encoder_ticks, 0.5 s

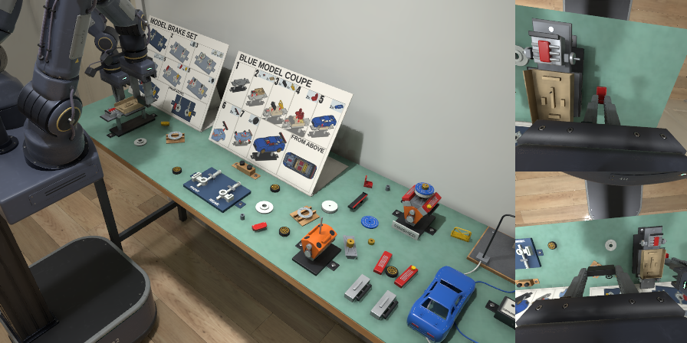R joints -11 17 8 122 -28 51 39, 350 -143 177, 0 0 -100, 0 100 0, 52. L joints -29 44 -11 114 -23 31 42, 391 74 61, 0 0 -100, -3 100 0, 11. Torso joints 536. Base. Camera -285 -1182 807, 59 53 -62, 67 -74 1
1923,2244,2143,3437,1731,2631,2487,52,1723,2551,1925,3351,1791,2397,2529,11,536,0,0,2048

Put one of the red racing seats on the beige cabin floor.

1847,2307,2162,3405,1728,2635,2588,41,1754,2344,1942,3354,1812,2585,2426,0,536,0,0,2048
